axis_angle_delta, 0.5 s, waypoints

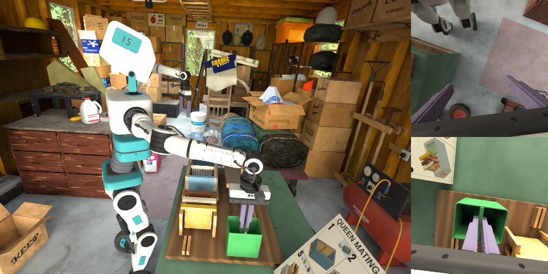R 306 -744 116, 0 -1 -100, -88 47 0, 7. L 439 199 266, 0 0 -100, 0 100 0, 128. Base. Camera -101 -1201 689, 42 83 -37, 90 -44 5

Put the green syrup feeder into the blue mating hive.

right position: 0.1 2.1 8.7; rotation: -0.15 -0.97 0.19 0.2; gripper: 0.0
left position: 0.0 0.0 0.0
base: 0.0 0.0 0.0
